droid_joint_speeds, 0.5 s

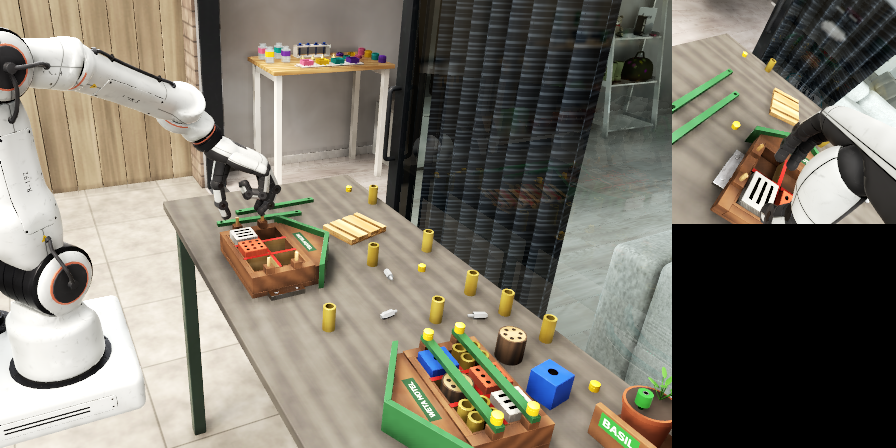R joints -35 -11 128 -46 42 46, 486 227 130, 1 0 -100, 100 2 1, 60, tips 21 25 177, 34 107 178, 9 107 178, -14 57 94, -30 55 85. Torso joints 453. Base. Camera 86 -987 720, 42 79 -44, 89 -45 4

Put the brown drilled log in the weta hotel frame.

[0.01, -0.01, 0.00, 0.01, -0.01, -0.01, 0.56, 0.000, 0.000, 0.000, 0.000, 0.000, 0.000, 0.000, 0.000, 0.000, 0.000, 0.000, 0.000, 0.000, 0.000, 0.000, 0.000, 0.015, -0.041, 0.000]
